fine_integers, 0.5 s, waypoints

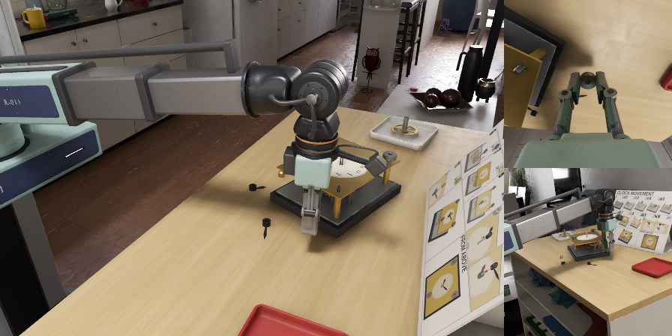R 793 97 61, 0 0 -100, 27 -96 0, 24. Base. Camera 996 -444 489, -44 75 -50, 87 50 -1
79297,9699,6147,31100,4247,-38,2405,0,0,0

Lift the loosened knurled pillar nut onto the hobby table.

79297,9699,1747,31314,2134,-20,19,-3,-4,0
